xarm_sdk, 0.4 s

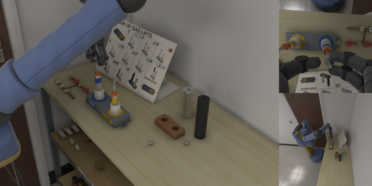R 618 -23 233, -1 1 -100, 5 100 1, 16, tips 0 -21 159, 15 17 160, -15 17 160. Base. Camera -178 -1323 1114, 51 64 -57, 78 -62 0
arm.set_servo_cartesian([618.1, -22.6, 232.9, 179.7, -0.4, 177.2])
arm.set_gripper_position(87)
arm.move_thumb(0.0, -21.0, 158.7)
arm.move_index(15.2, 17.2, 159.8)
arm.move_middle(-15.2, 17.1, 159.7)
base.move(0.0, 0.0, 0.0)

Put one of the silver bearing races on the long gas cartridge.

arm.set_servo_cartesian([618.2, -22.5, 232.9, 179.7, -0.4, 177.2])
arm.set_gripper_position(163)
arm.move_thumb(0.0, -25.1, 158.4)
arm.move_index(15.2, 26.2, 159.8)
arm.move_middle(-15.2, 26.1, 159.7)
